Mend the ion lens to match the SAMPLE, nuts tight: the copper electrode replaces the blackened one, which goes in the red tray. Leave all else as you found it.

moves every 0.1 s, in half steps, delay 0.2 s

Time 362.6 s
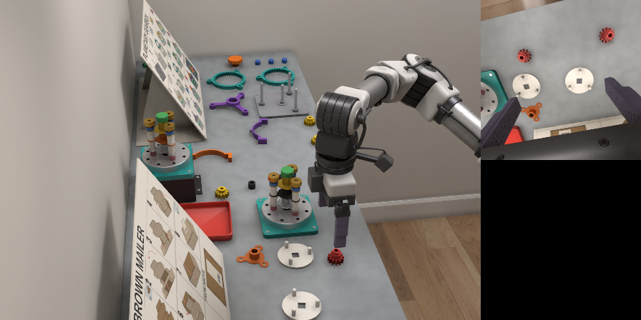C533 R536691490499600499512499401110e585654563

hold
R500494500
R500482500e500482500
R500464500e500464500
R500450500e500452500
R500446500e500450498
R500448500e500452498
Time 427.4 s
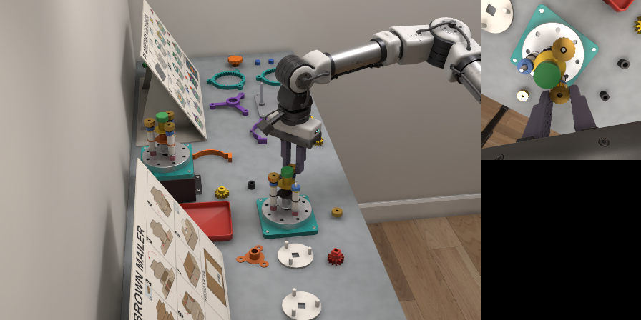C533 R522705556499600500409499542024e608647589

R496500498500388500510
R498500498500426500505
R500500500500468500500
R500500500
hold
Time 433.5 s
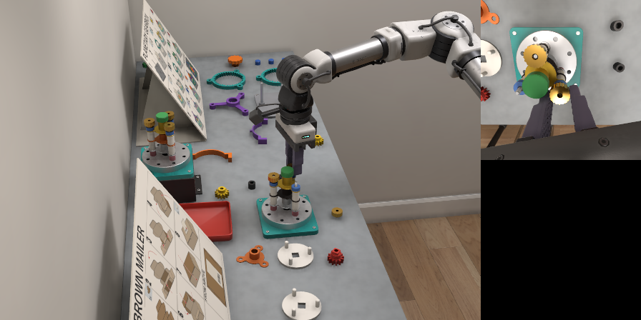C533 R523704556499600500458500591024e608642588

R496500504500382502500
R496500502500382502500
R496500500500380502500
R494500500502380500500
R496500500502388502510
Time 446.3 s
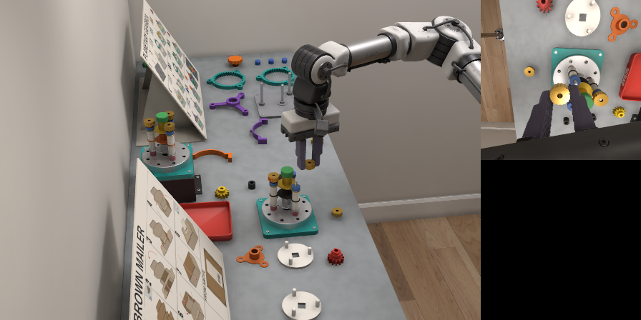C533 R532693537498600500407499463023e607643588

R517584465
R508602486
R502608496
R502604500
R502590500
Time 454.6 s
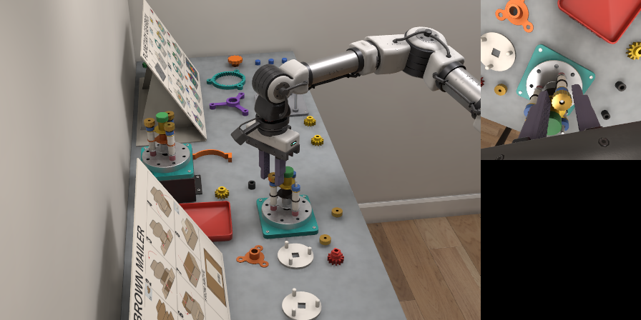C533 R511705547499600500440500580029e594647584

R498500506500620500500
R500500504500620500500e504482496
R502498504500620500500
R502500504500612500485
R500500504500572500500
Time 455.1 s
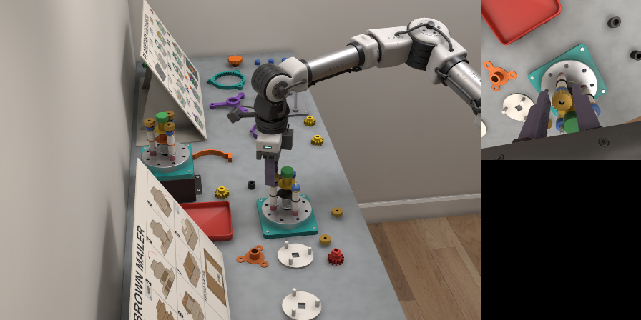C533 R510705548499600500539501592029e595642582

R500500500500522500500
R500500498500458500500
R500500496500412500500
R500500496500386500500
R500500494500380500500
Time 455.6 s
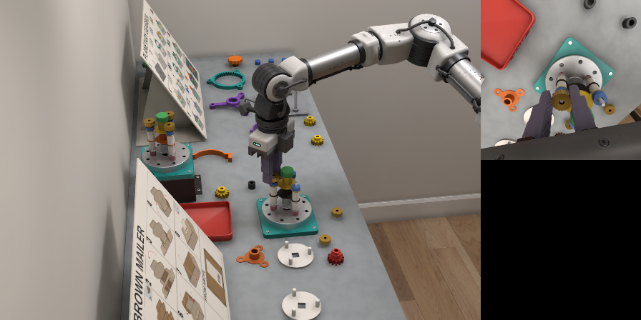C533 R510705548499600500541500591023e595641582

R502500494500380500500
R502500494500380500500
R504500496500380500500
R504500496500388500510
R502500498500426500506
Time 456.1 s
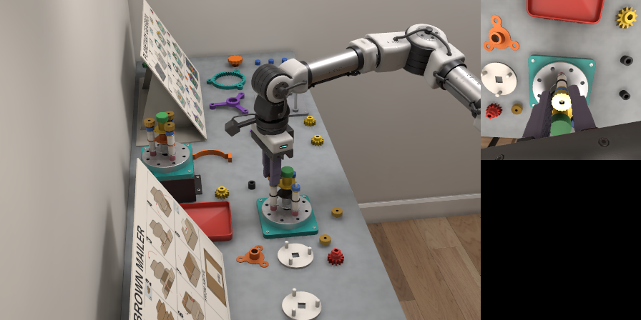C533 R510705547499600500442500582023e594647584

R502500500500476500500
R500500502500540500500
R498500502500590500500
R496500504500616500500
R498500504500620500500
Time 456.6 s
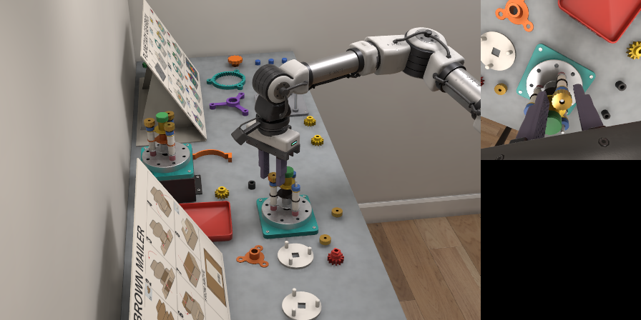C533 R511705547499600500440500580029e594647584

R498498504500620500500
R500500506500620500500
R500500504500620500500
R502500504500612500485e506484498
R502498502500572500500
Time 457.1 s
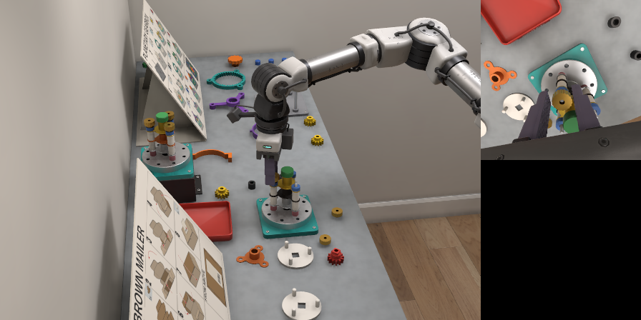C533 R510705548499600500539501592029e595641582

R500500502500522500500
R500500498500458500500
R498500496500412500500
R498500496500386500500
R500500494500380500500
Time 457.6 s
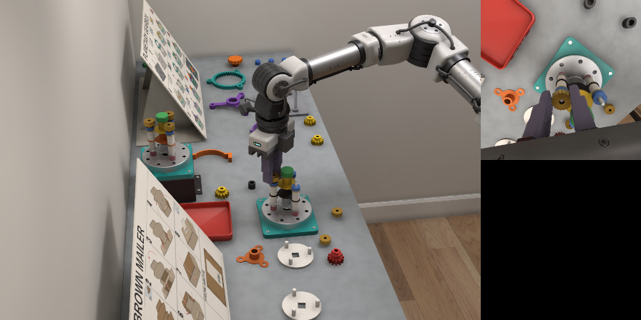C533 R510705548499600500541501591024e595642583

R500500494502380500500
R502500496500380500500
R502500496500380500500
R502500496500388500510
R502500498500428500506
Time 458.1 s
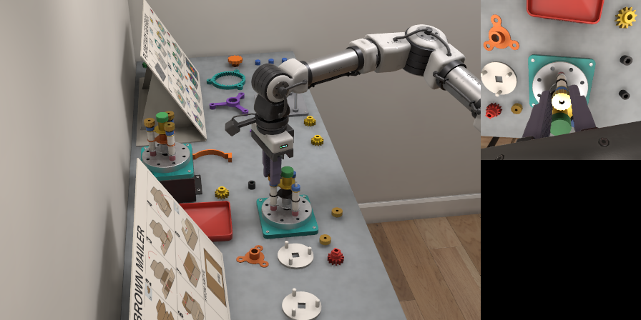C533 R510705547499600500442499582023e594648584

R500502498500476500500
R500502500500540500500
R498502502500588500500
R498500504500616500500
R498500506500620500500
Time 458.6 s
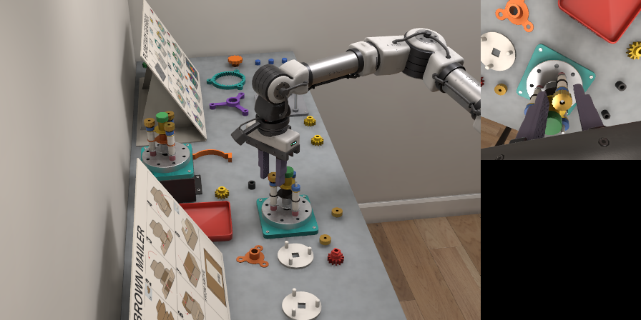C533 R511705547499600500440499580030e594648584

R498498506500620502500
R500500506500620500500
R502500504500620500500
R502500504500612500485
R502500502500574500500
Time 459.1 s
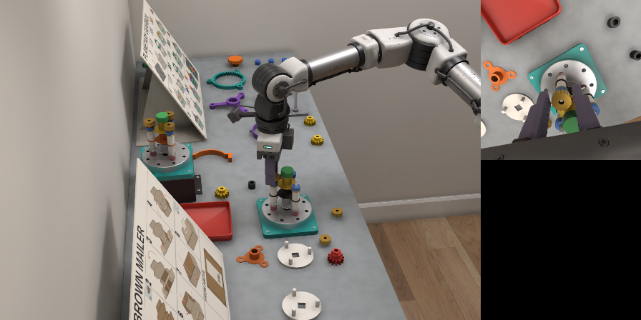C533 R510705548499600500539500592029e595642582

R500500500500522500500
R498500498500458500500
R498500496500410500500
R498500496500386500500
R498500496500382500500
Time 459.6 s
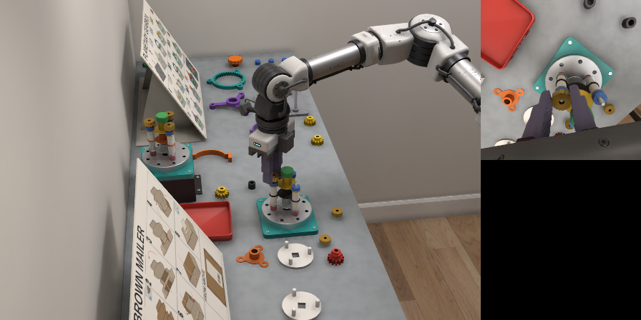C533 R510705548499600500541500591024e595641582

R500500496500382500500
R500500494500380500500
R502500496500380500500
R502500496500388500510
R502500498500426500505
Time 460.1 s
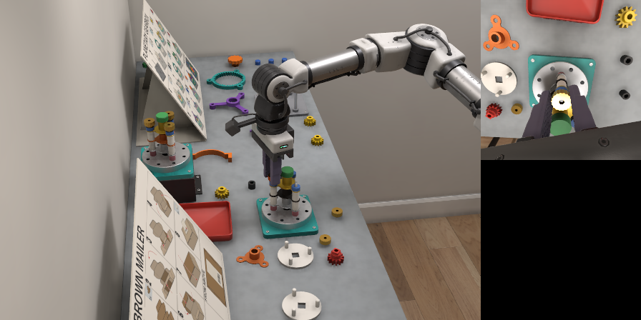C533 R511705547499600500442499582024e594647584

R500500498500468500500
hold
hold
hold
hold
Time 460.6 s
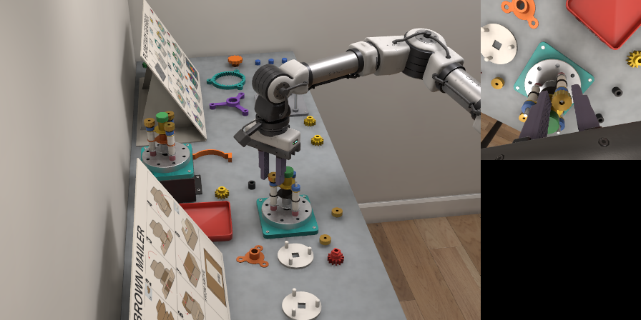C533 R511705547499600500419499558029e594649584

hold
R500498502500546500500
R498498504500592500500
R498500504500618500500
R498500504500620500500
R500500504500620502500
R502500506500620500500e504480496
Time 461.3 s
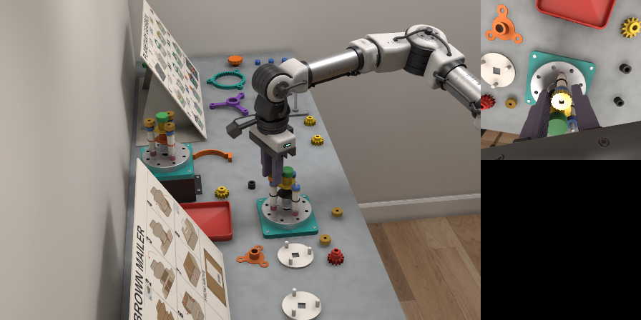C533 R510705547499600500467500594029e594645583

R502500506500620500500
R500500504500612500486
R500500502500572500500
R500500500500522500500
R500500498500458500500
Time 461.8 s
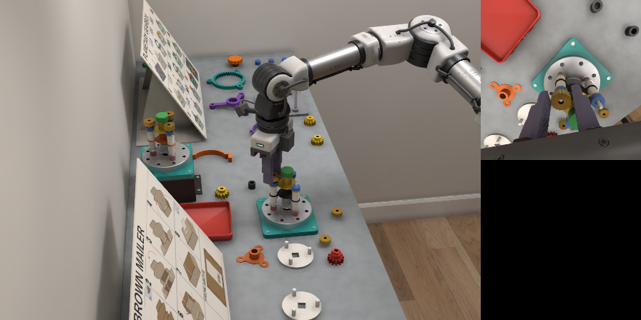C533 R511705548499600500562500579029e595640582

R500500496500410500500
R500500496500386500500
R500500496500380500500
R502500496500380500500
R502500496500380500500
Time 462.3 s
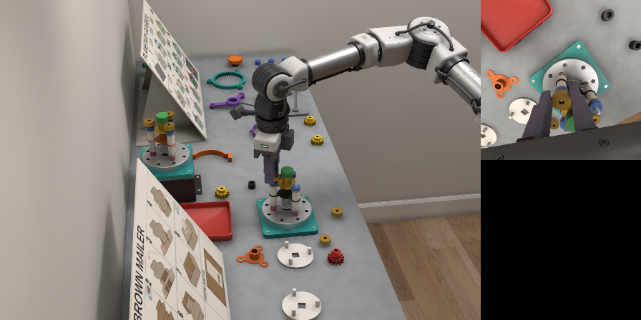C533 R510705548499600500511500599024e594644583

R504500496502382500500
R504500496502388500510
R502500498500426500505
R502500500500476500500
R500500502500540500500
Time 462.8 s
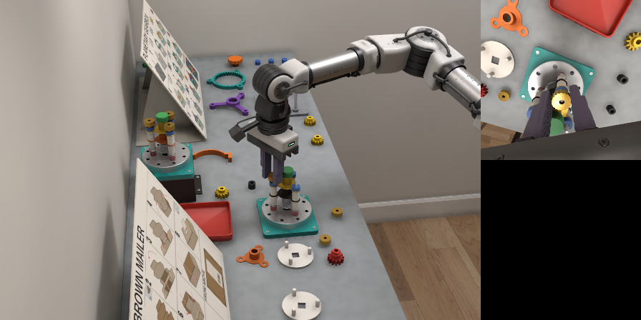C533 R511705547499600500422499563024e594649584

R498500502500590500500
R496500504500616500500
R498500504500620500500
R498500504500620500500e502484496
R500500504500620500500
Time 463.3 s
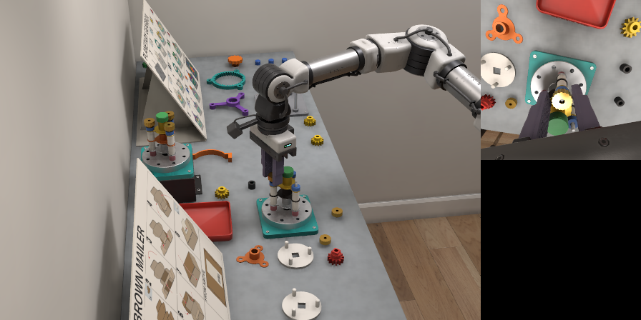C533 R510705547499600500467499594029e594645583

R500500506500620500500
R502498504500612500486
R502500502500572500500
R500500500500522500500
R500500498500458500500
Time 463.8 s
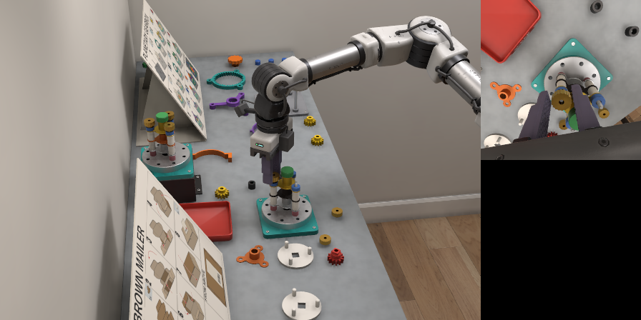C533 R511705548499600500562500579029e595640582

R498500498500412500500
R500500496500386500500
R500500496500380500500
R502500496500380500500
R502500496500380500500
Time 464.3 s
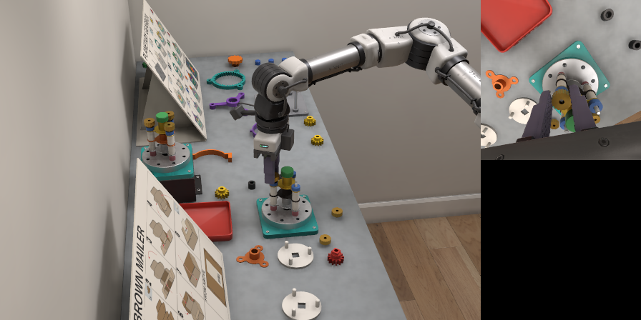C533 R510705548499600500511500599024e595644583

R502500496500380500500
R504500496500388500510
R502500498500426500505
R502500500500476500500
R500500502500540500500
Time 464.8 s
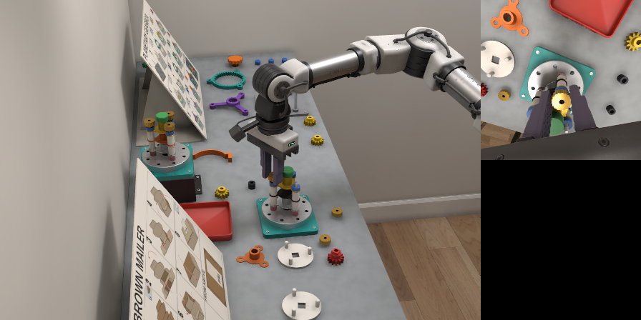C533 R511705547499600500422499563024e594649584

R498500502500590500500
R496500504500616500500
R498500504500620500500
R498500504500620500500
R500500504500620500500
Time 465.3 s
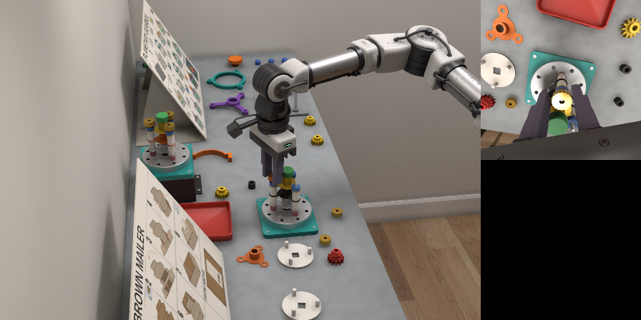C533 R510705547499600500467500594029e594645583

R502500504500620500500
R502498504500612500486e504482496
R502500504500574500500
R500500502500522500500
R500500498500458500500
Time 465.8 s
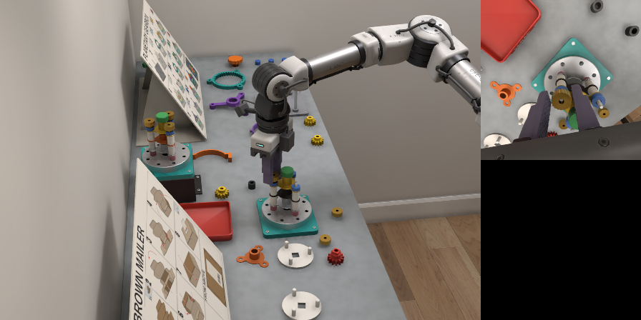C533 R511704548499600500562500579029e595640582

R498500496500410500500
R500500496500386500500
R500500496500380500500
R502500496500380500500
R502500496500380500500
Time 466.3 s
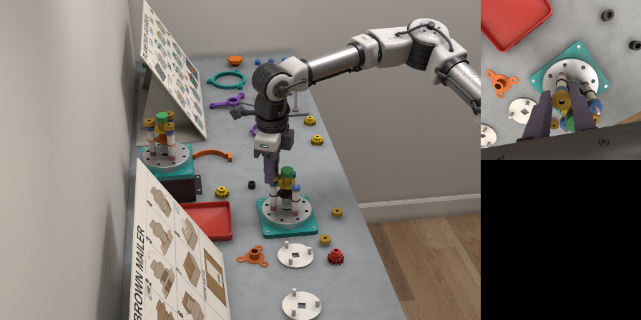C533 R510705548499600500511500599024e594645583

R504500496502382500500
R504500496502388500510
R504500498500426500505
R502500500500476500500
R500500502500540500500
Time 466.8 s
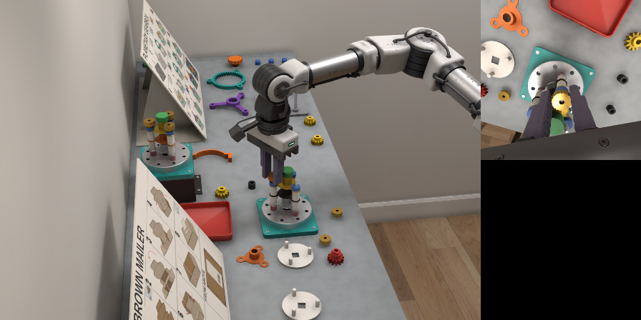C533 R511705547499600500422499563024e594649584

R498498502500590500500
R496500504500616500500
R498500504500620500500
R498500504500620500500
R500500504500620500500
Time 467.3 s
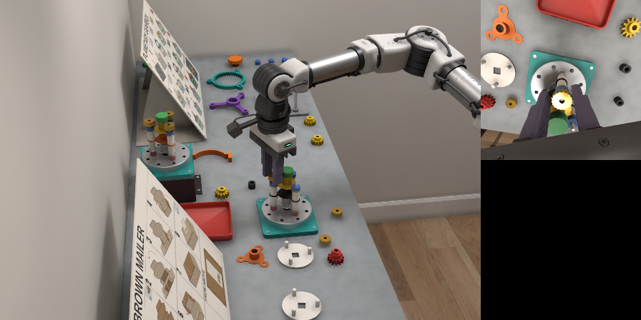C533 R510705547499600500467499594029e594645583

R502500506500620500500
R502500504500612500486
R502500502500572500500
R500500500500522500500
R500500500500458500500
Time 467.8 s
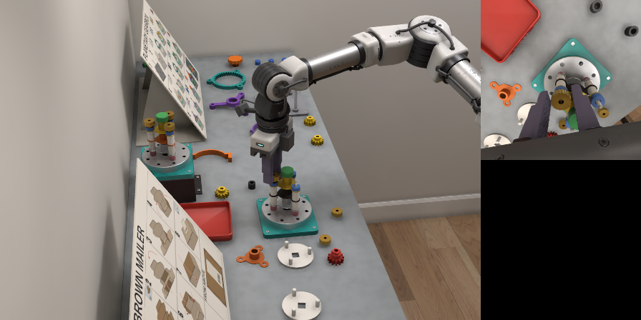C533 R511705548499600500562500579028e595640582

R498500498500412500500
R498500496500386500500
R500500496500380500500
R500500496500380500500
R502500496500380500500
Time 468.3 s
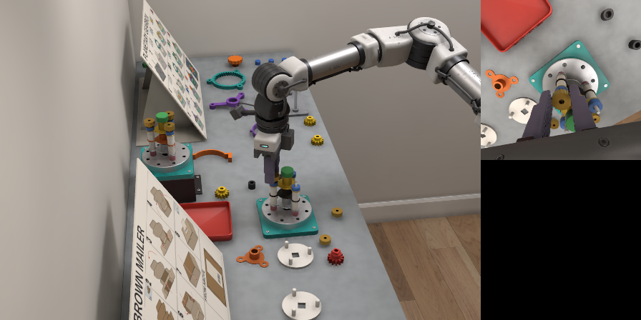C533 R510705548499600500511500599024e594644583

R502500496500380500500
R502500496500388500510
R502500498500428500505
R502500498500470500500
R500500500500494500500
